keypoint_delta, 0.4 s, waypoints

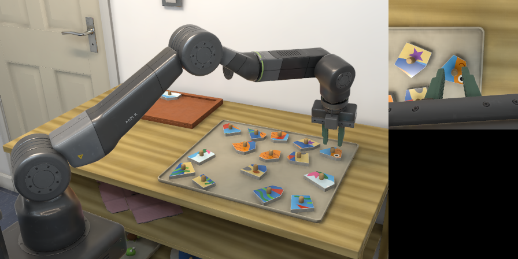R 356 632 1193, 10 97 24, 91 0 -41, 28. Base. Camera 683, -2 44 90, 100 5 0

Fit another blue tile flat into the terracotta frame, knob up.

R501518499 B500500500
